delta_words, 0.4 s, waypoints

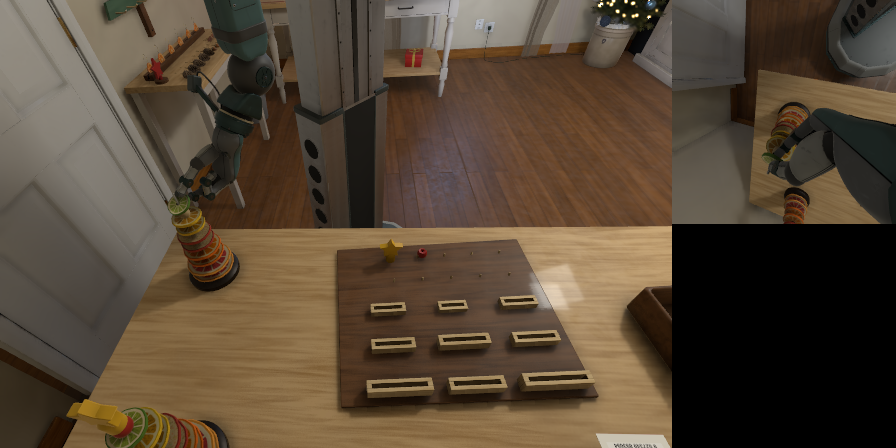R -288 366 446, -62 22 -75, 6 97 23, 1, tips 16 34 124, 17 55 125, 6 45 63. Base. Camera 564, -5 71 70, 100 7 0

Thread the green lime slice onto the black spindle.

R right 3 away 4 tipaway 0 open 4t500497500i500501500m500500500 B500500500
